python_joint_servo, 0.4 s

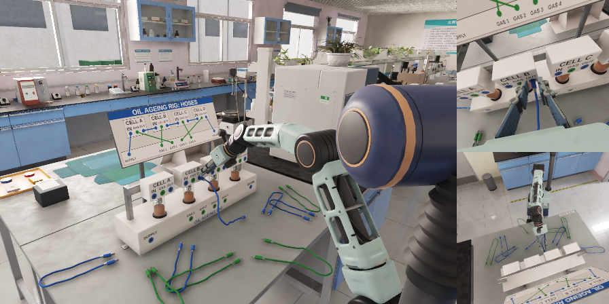R joints -2 32 -4 74 32 33 -41, 787 68 250, 68 25 -69, 35 -94 0, 24. Torso joints 272. Base. Camera -210 481 727, 83 -43 -34, -45 -89 2
arm.servo_j([-0.035, 0.560, -0.063, 1.286, 0.552, 0.582, -0.715])
arm.gripper.move(0.024)
torso.move(0.272)
base.move(0.000, 0.000, 0.000)

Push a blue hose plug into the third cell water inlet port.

arm.servo_j([-0.181, 0.399, -0.270, 1.439, 0.395, 0.592, -0.344])
arm.gripper.move(0.030)
